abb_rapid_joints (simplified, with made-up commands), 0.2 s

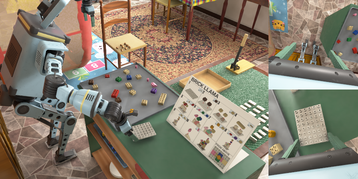R joints 100 115 -90 71 125 -52 -41, 255 -822 48, 46 -10 -88, -23 -97 0, 94. L joints 156 14 -86 89 123 -101 79, 432 17 317, 0 0 -100, 0 -100 0, 110. Torso joints 331. Base. Camera -220 -1572 1036, 43 66 -62, 84 -55 0
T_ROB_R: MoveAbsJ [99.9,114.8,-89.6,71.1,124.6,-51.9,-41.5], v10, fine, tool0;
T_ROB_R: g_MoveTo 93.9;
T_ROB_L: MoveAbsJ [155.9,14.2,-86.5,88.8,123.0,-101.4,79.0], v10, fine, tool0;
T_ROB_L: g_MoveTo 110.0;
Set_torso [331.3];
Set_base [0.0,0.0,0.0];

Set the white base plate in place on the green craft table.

T_ROB_R: MoveAbsJ [103.8,113.2,-91.8,66.5,127.5,-57.4,-53.9], v100, fine, tool0;
T_ROB_R: g_MoveTo 83.9;
Set_base [0.1,0.1,0.0];
